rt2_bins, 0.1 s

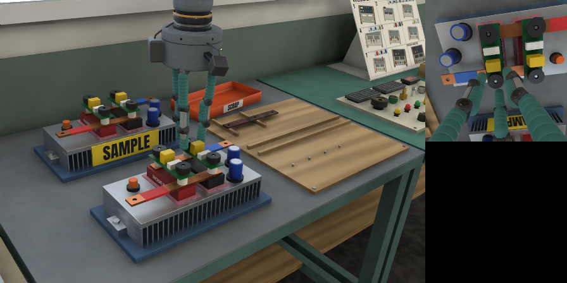R 379 -457 126, 0 1 -100, 82 57 1, 32. Camera 829 139 494, -58 -68 -45, -78 63 6

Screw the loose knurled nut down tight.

0 128 128 128 128 128 128 228
